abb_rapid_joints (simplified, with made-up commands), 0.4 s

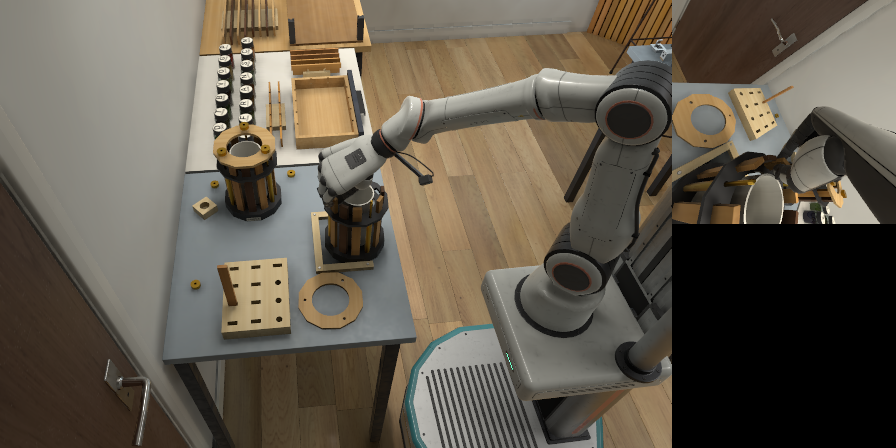R joints 43 1 124 52 38 -130, 522 -289 1024, 20 -31 -93, 92 38 7, 0, tips 21 55 176, 23 80 178, 9 64 89, -14 60 80, -31 59 73. Torso joints 528. Base. Camera 618 544 1950, -8 -63 -77, -99 12 0
MoveAbsJ [43.4,1.1,124.3,52.1,37.9,-129.7], v10, fine, tool0;
g_MoveTo 0.0;
Set_thumb [21.3,54.6,176.1];
Set_index [22.9,79.5,177.8];
Set_middle [9.1,64.3,89.4];
Set_ring [-14.1,60.4,79.8];
Set_little [-30.9,59.1,72.6];
Set_torso [527.6];
Set_base [0.0,0.0,0.0];

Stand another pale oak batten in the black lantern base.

MoveAbsJ [43.4,1.3,124.4,52.6,37.8,-130.1], v10, fine, tool0;
Set_thumb [22.4,57.7,175.2];
Set_index [23.9,76.6,176.8];
Set_middle [9.1,64.2,89.1];
Set_ring [-14.5,60.1,79.6];
Set_little [-30.1,58.9,73.2];
Set_base [0.0,-0.1,0.0];
